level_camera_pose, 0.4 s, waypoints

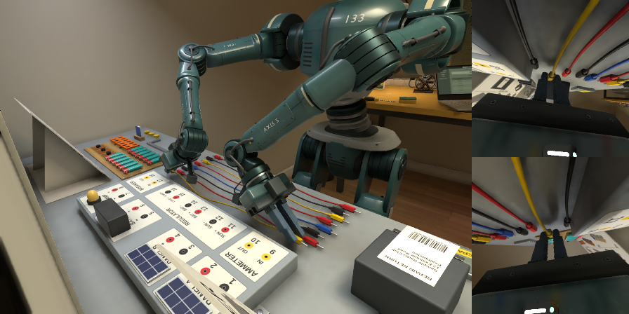R -238 365 804, -52 63 57, -74 0 -67, 12. L 93 365 444, 47 65 -60, 78 0 62, 12. Base. Camera 397, -3 39 92, 100 7 0
R441591451448563557426500433012 L523591361547565440578500562012 B500500500

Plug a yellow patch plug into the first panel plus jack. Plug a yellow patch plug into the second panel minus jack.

R447564429476584549410500457000 L515564356543586471555501584000
